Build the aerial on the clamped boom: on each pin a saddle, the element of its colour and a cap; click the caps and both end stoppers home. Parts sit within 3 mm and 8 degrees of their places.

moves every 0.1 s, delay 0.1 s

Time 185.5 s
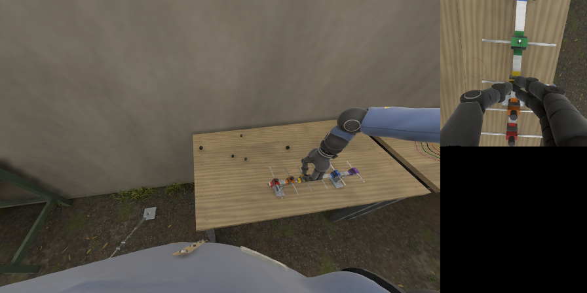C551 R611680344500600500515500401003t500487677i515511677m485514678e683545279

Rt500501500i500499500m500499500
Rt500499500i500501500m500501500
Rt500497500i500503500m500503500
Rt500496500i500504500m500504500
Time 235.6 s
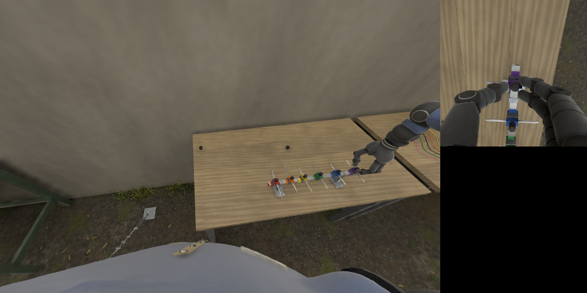C551 R687680354500600500515500401013t500482677i515518678m485518678e691550254

Rt500505500i500495500m500496500
Rt500500501i500495500m500496500
R499498500t500499500i500495500m500501501
R499497499i500495500m500502500
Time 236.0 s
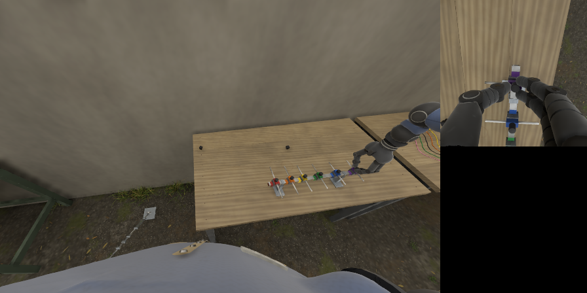C551 R687680355500600500515500401008t500483677i515513678m485515678e691550255

Rt500500499i500495500
Rt500503499i500498499m500498499
Rt500507498i500497498m500495499
Rt500508497i500496497m500493498
Rt500508497i500495498m500493498
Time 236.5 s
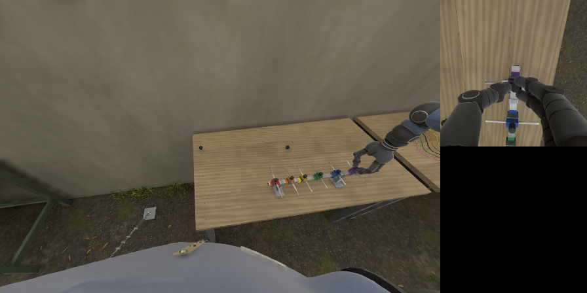C551 R687680355500600500515500401005t500485676i515509677m485515678e691550254

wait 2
R498496499
R498495499
Rt500509496i500495498m500493497
Rt500510496m500492497
Rt500511495i500494497m500491496
hold
Rm500490496
Ri500495498
